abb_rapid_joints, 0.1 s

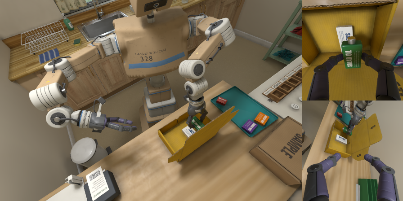R joints 105 40 -90 58 -64 55 90, 526 -201 1144, 11 86 -50, 73 27 63, 56, tips 0 -37 146, 0 36 147. L joints 113 -5 -118 66 -71 17 90, 507 102 973, 22 9 -97, -34 94 1, 37, tips 0 27 146, 0 -27 146. Torso joints 499. Base. Camera 783 -116 1609, -60 3 -80, 19 97 -12
T_ROB_R: MoveAbsJ [105.3,39.8,-89.5,58.0,-64.3,54.7,90.4], vmax, fine, tool0;
T_ROB_R: g_MoveTo 55.7;
T_ROB_R: Set_thumb [0.0,-36.7,146.2];
T_ROB_R: Set_index [0.0,35.7,146.5];
T_ROB_L: MoveAbsJ [112.5,-4.9,-118.0,65.9,-71.4,17.2,90.4], vmax, fine, tool0;
T_ROB_L: g_MoveTo 36.8;
T_ROB_L: Set_thumb [0.0,26.7,145.7];
T_ROB_L: Set_index [0.0,-26.7,146.2];
Set_torso [498.8];
Set_base [0.0,0.0,0.0];

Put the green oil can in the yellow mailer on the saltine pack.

T_ROB_R: MoveAbsJ [105.3,39.7,-89.4,58.1,-64.3,54.5,90.5], vmax, fine, tool0;
T_ROB_R: g_MoveTo 56.3;
T_ROB_R: Set_thumb [0.0,-37.3,145.7];
T_ROB_R: Set_index [0.0,36.0,146.6];
T_ROB_L: MoveAbsJ [111.6,-9.3,-118.6,59.7,-71.7,18.6,90.0], vmax, fine, tool0;
T_ROB_L: g_MoveTo 22.1;
T_ROB_L: Set_thumb [0.0,16.3,142.9];
T_ROB_L: Set_index [0.0,-11.8,142.3];
Set_base [0.0,0.1,0.0];
